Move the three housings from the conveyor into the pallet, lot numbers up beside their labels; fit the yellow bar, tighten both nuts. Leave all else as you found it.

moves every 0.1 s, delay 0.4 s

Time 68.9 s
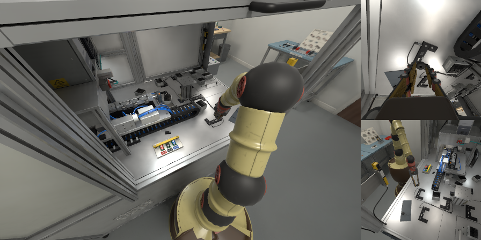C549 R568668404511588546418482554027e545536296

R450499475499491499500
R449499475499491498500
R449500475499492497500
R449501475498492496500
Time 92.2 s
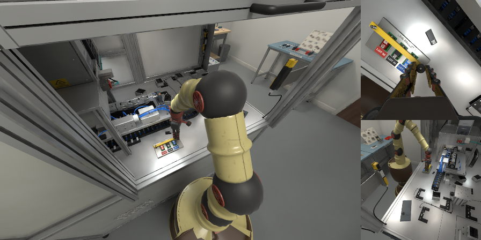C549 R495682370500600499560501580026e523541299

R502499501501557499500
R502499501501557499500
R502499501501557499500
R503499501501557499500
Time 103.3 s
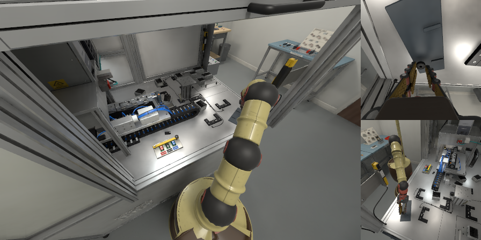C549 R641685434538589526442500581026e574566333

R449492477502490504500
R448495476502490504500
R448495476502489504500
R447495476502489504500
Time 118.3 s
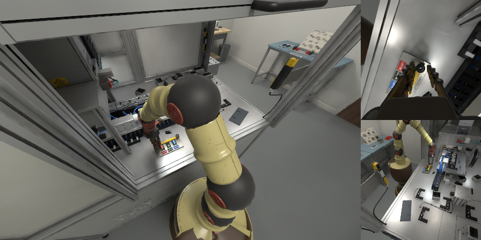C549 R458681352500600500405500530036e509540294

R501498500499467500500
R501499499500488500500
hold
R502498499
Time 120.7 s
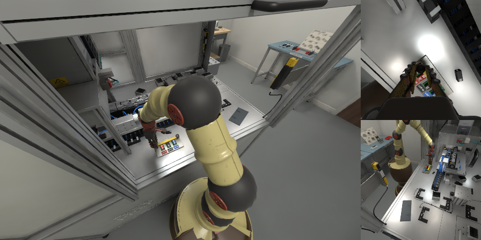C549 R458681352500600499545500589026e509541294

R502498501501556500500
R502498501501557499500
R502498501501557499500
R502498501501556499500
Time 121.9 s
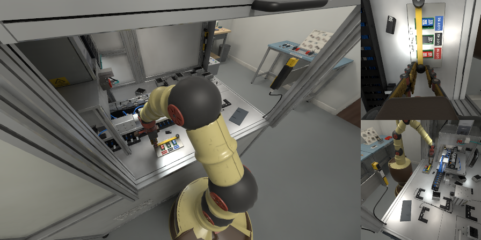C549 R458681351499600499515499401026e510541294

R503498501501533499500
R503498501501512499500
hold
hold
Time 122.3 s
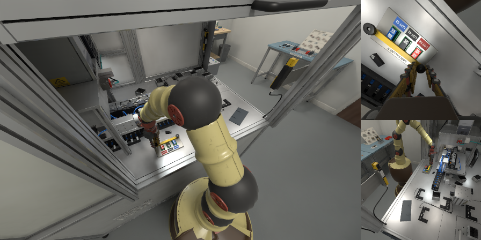C549 R458681352499600499442499419026e510541294

R502498501501500499510
hold
hold
hold
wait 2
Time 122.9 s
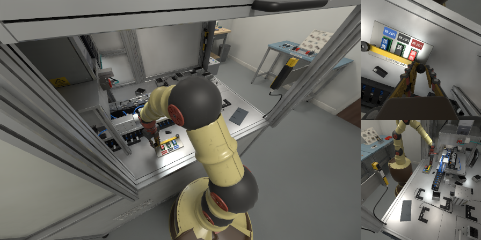C549 R458681352500600499437499422026e510541294

R501499499500496500500
R501499499500476500500
R502498499500455500500
R502498499500446500500
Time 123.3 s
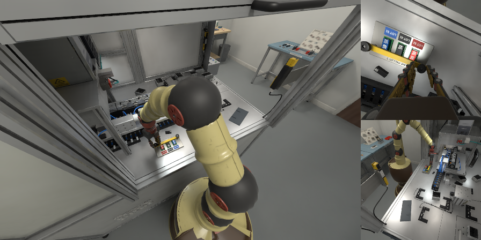C549 R458681352500600500438500422036e509541294

R501498499500444501500
R501498500499444501500
R502498500499444500500
R501499500500444500500
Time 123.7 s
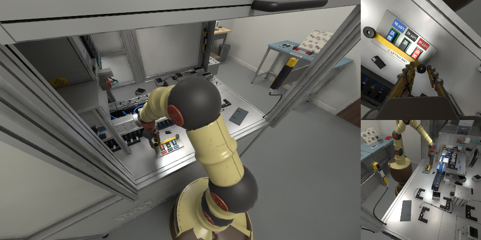C549 R458681352500600500478500402036e510541293

R501499499500444500500
R502498499500444500500
R502498499499444500500
R501498500499444500500
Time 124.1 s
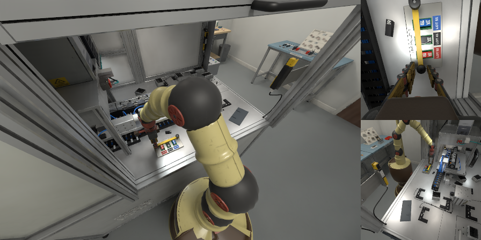C549 R458681352500600500566500425036e510541293

R501499500500444500500
R501499500500444500500
R501498499500444500500
R501498500499444500500
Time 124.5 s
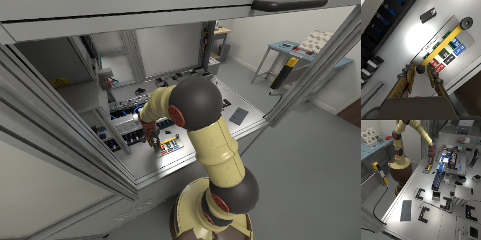C549 R458681352500600500600500500036e510541294

R502498500499444500500
R502498500500444500500
R501498499500444500500
R501499499500444500500
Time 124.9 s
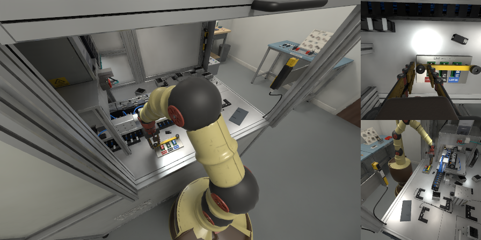C549 R458681352500600500567500575036e510541294

R501499500499444500500
R501498500499444500500
R501498500500444501500
R502498499500444501500
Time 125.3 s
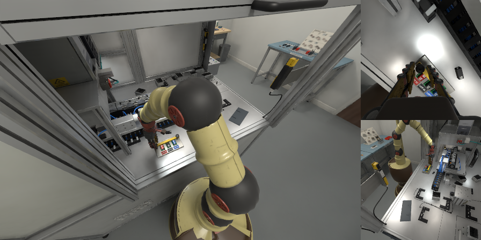C549 R458681352500600500499500600036e510541293

R502498499500444500500
R501498499500444500500
R501499500499444500500
R501499500499444500500
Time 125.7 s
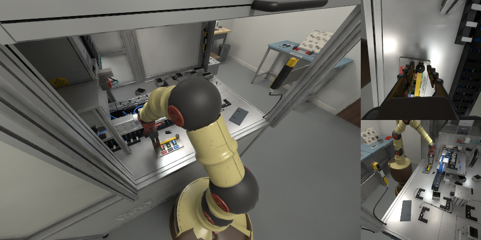C549 R458681352500600500425500566036e510541293

R501499500500448500464
R501498499500468500500
R502498499500488500500
hold
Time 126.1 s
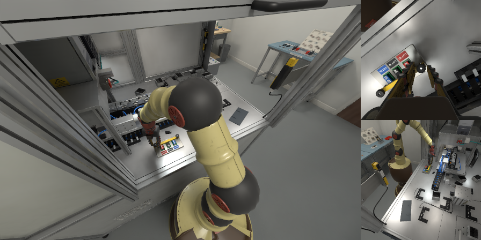C549 R458681352500600500403500477036e510541294

hold
R502498500
hold
hold
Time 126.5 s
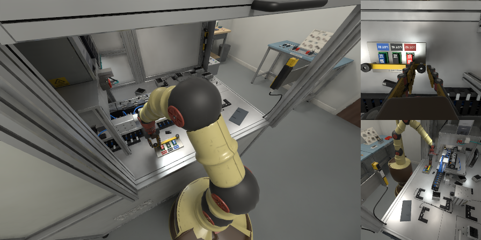C549 R458681352500600500413500450030e510541293

R503498500500505500500
R503498500500524500500
R503498500501545500500
R503498500501555500500
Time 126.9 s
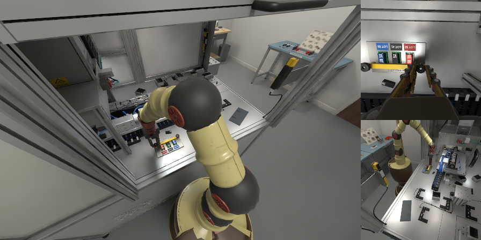C549 R458681352500600500413500450026e510541293

R502498500501557500500
R502498500500557500500
R502498500500557500500
R502498500501557500500
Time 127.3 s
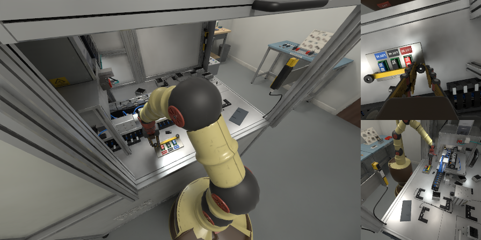C549 R458681352500600500400500492026e510541293

R502498500501557500500
R502498500501557500500
R502498500501557500500
R502498500501557500500
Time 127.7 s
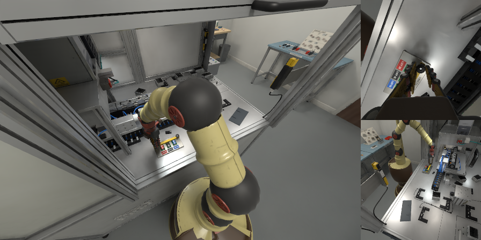C549 R458681351500600500435500576026e510541293

R501498501501557500500
R501498501501557500500
R501498501501557500500
R501498501501556500500
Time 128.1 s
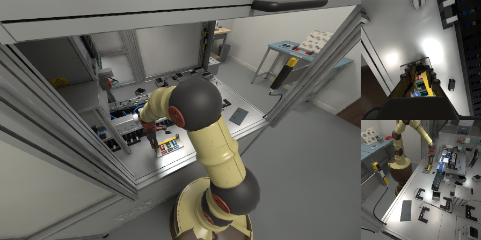C549 R458681351500600500514500599026e510542293

R501498501501556500500
R501498501501557499500
R501498501501557499500
R502498501501557499500
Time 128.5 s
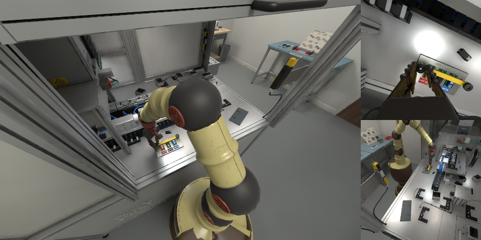C549 R458681352500600499583501556026e510542294

R502498501501557499500
R502498502501557499500
R502498502501556499500
R502498502501556499500
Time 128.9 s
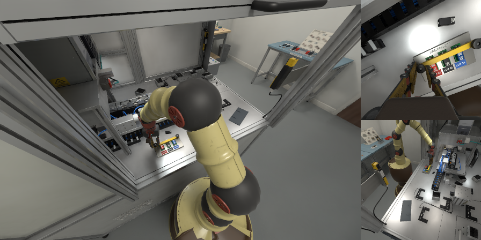C549 R458681351500600499597500475026e510542294

R502498501501557499500
R502498501501557499500
R502498501501557499500
R503498501501557499500
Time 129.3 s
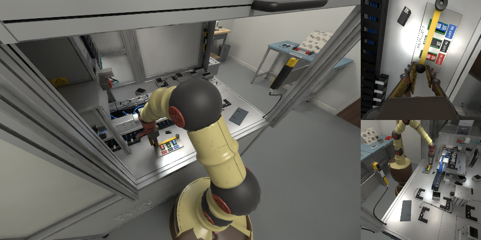C549 R458681352500600499555500416026e510542294

R503498501501553499500e497499503
R503498501501533499500
R503498501501512499500
hold
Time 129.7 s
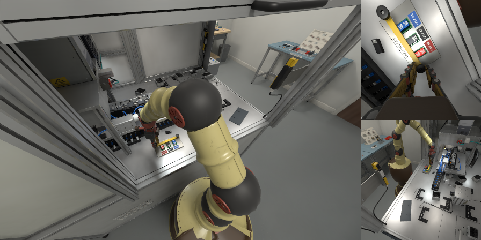C549 R458681352500600499474499404026e510542294

hold
R503498501501500499510
hold
hold
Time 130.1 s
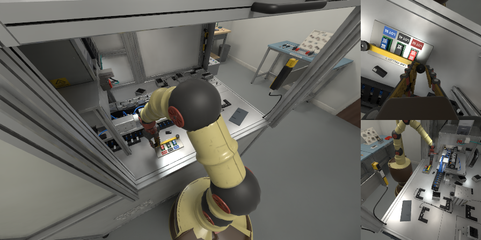C549 R458682352499600499438499421026e510542294

hold
hold
hold
hold
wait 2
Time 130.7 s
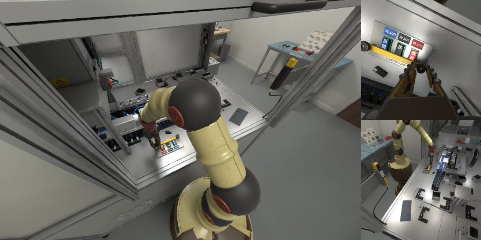C549 R458682352500600499438500421035e510542294

R501499499500478500500
R501499499500456501500
R501498499500447501500
R502498500500447500500
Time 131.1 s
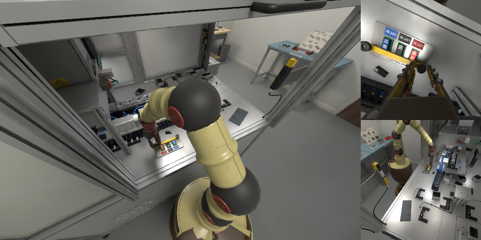C549 R458682352500600500438500421036e510542294

R502498500499447500500
R501499500499447500500
R501499500500447500500
R501499499500447500500
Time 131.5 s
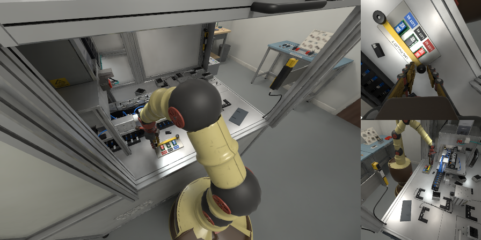C549 R458682352500600500505500400036e510542293

R502498499499447500500
R502498499499447500500
R501498500500447500500
R501498500500447500500
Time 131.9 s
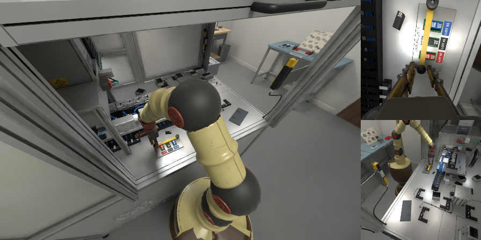C549 R458682352500600500581500442036e510542293

R501498499499447500500
R501499499499447500500
R502499500500446501500
R502499500500446501500
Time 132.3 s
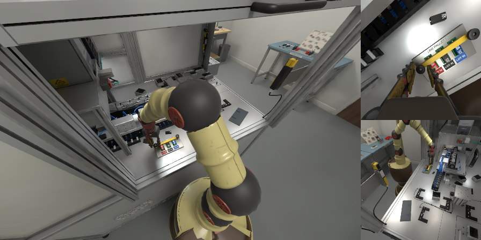C549 R458682352500600500598500518036e510542293

R501498500500447500500
R501498499500447500500
R501498499500447500500
R502498500500447500500
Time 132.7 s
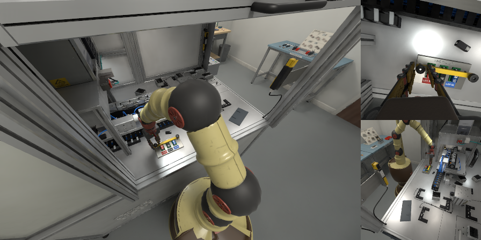C549 R458682352500600500555500583036e510542293

R501498500499447500500
R501499500499451500464
R501499499500469500500
hold
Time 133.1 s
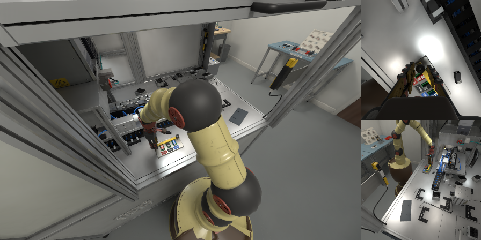C549 R458682352500600500489500599036e510542293

hold
R502498500500500500500
hold
hold
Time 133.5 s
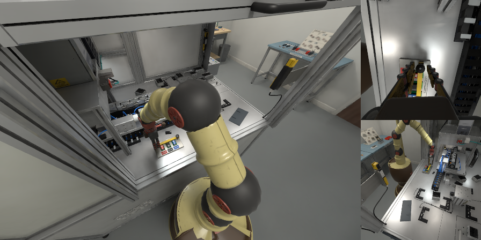C549 R458682352500600500444500583036e510542293

hold
R501499500500504500500
R501499500500523500500
R501499500501543500500
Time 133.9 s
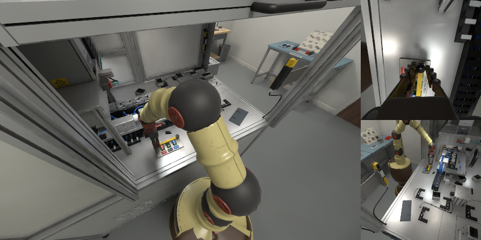C549 R458682352500600500444500583026e510542294

R501499500501553500500
R501499500501555500500
R501499500501555500500
R501499501501555500500
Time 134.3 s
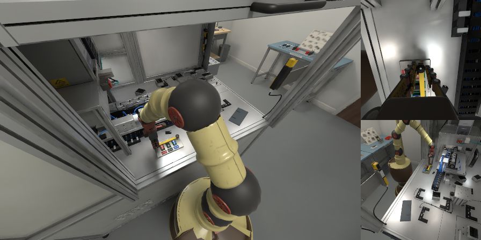C549 R458682352501600500484500599026e509542294

R501499501501555500500
R501499501501555500500
R501499501502555500500
R501499501502556500500
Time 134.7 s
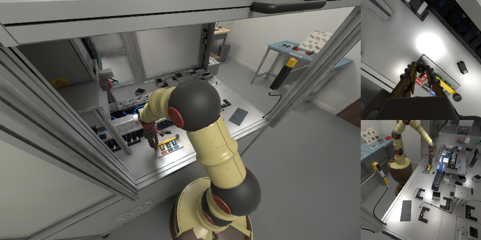C549 R458682352501600499561500579026e509542294

R501499501501556500500
R502499501501555500500
R502499501501555500500
R502499501501556500500
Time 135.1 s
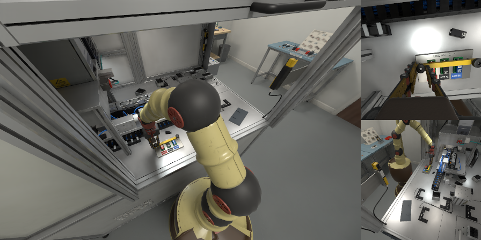C549 R458682352500600500600500509026e510543294

R502498501501556500500
R502498501501556500500
R502498501501557500500
R502498501501553500500
